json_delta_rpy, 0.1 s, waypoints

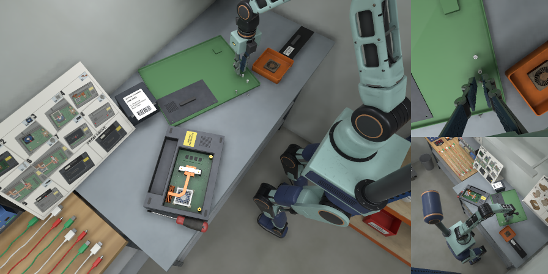R 512 -96 43, 0 0 -100, -39 -92 1, 15. Base. Camera 177 574 884, 27 -36 -89, -79 -61 0

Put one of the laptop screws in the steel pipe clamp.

{"arm": {"position": {"x": 0.0, "y": 0.0, "z": -2.0}, "rotation": {"roll": 0.0, "pitch": 0.0, "yaw": 0.4}}, "base": {"forward": 0.1, "left": 0.1, "turn_left": 0.0}}
